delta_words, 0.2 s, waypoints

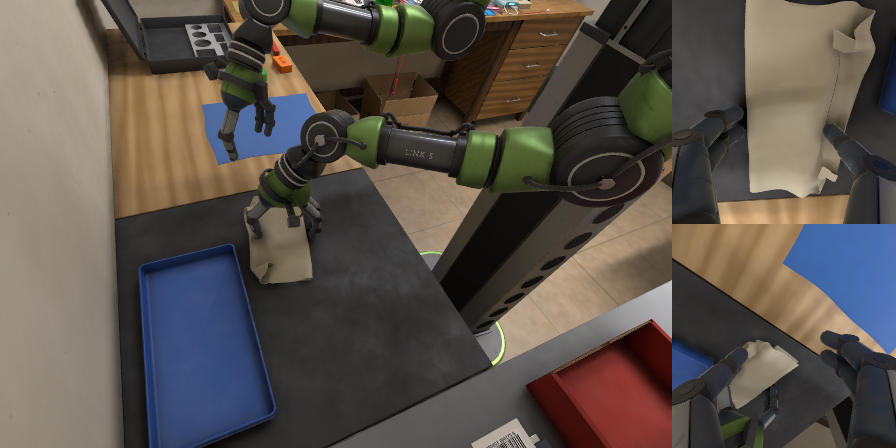R -126 436 554, 0 100 0, 45 0 89, 80, tips 0 -49 145, 12 48 147, -12 48 146. L -42 542 417, 1 100 0, -98 1 -20, 88, tips 0 53 146, 12 -52 147, -12 -52 146. Base. Camera 558, 8 77 63, 99 -11 0

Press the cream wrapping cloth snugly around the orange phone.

R left 1 close 1t500500500i500500500m500500500 L right 1 up 1 tipaway 0 open 1t500500500i500500500m500500500 B500500500
